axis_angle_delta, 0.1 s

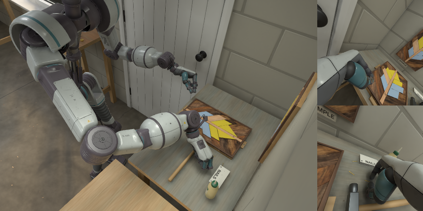R 757 -116 859, 8 -7 -99, 78 -62 11, 1, tips 24 42 133, 27 74 135, 9 54 93. L 557 281 947, 57 -68 -47, -72 -68 11, 0, tips 20 -49 152, 26 -65 155, 9 -54 85. Base. Camera 787 -750 1897, -27 63 -73, 90 43 3

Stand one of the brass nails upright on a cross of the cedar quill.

right position: 0.0 0.0 -0.2; gripper: 0.1; thumb: 0.0 -0.1 0.2; index: 0.0 0.0 0.0; middle: -0.1 0.0 0.0
left position: 0.0 0.0 0.0; thumb: 0.1 -0.3 -0.1; index: 0.0 0.2 0.0; middle: 0.0 0.0 0.0
base: 0.0 0.0 0.0
